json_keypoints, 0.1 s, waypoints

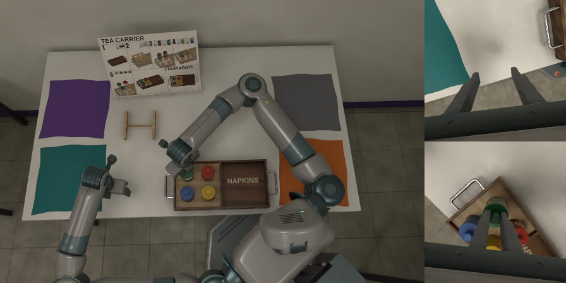R 474 59 135, 0 1 -100, 8 -100 -1, 21. L 570 315 158, 0 0 -100, -74 -67 0, 67. Base. Camera 170 171 1417, 24 -20 -95, -64 -77 0
{"right": {"points": [474.6, 57.8, 255.4, 472.6, 79.1, 135.6, 475.9, 38.5, 135.2]}, "left": {"points": [569.4, 315.3, 278.0, 537.1, 286.0, 158.0, 602.0, 344.3, 157.9]}, "base": [0.0, 0.0, 0.000]}

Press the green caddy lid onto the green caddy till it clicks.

{"right": {"points": [475.2, 55.9, 254.5, 474.1, 66.8, 134.6, 475.7, 46.9, 134.4]}, "left": {"points": [569.8, 314.8, 277.8, 537.0, 286.2, 157.8, 601.8, 344.7, 157.9]}, "base": [0.1, 0.0, 0.000]}
